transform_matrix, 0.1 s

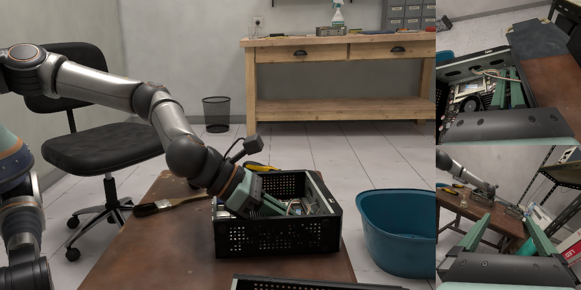R 393 21 222, 44 89 -7, 84 -39 38, 80. L 566 632 32, 41 72 -55, 85 -52 -5, 7. Camera 1021 307 358, -89 35 -31, 38 92 -5
right matrix: -0.314 0.839 0.444 0.393 0.228 -0.387 0.893 0.021 0.921 0.382 -0.070 0.222; gripper: 0.080
left matrix: 0.321 0.852 0.413 0.566 0.452 -0.521 0.724 0.632 0.832 -0.046 -0.552 0.032; gripper: 0.007

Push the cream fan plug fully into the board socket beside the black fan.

left matrix: 0.307 0.853 0.422 0.565 0.435 -0.520 0.735 0.632 0.847 -0.043 -0.531 0.029; gripper: 0.008
